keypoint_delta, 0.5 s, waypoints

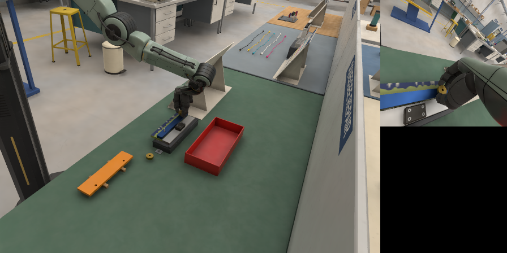R 26 634 1011, 1 100 1, -41 -1 91, 20, tips 20 36 148, 31 75 149, 8 75 150, -13 51 68. Base. Camera 712, 6 57 82, 100 -10 0

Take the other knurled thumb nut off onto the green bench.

R500497501494500512503500483t500508498i499497499m500496498r500500500 B500500500
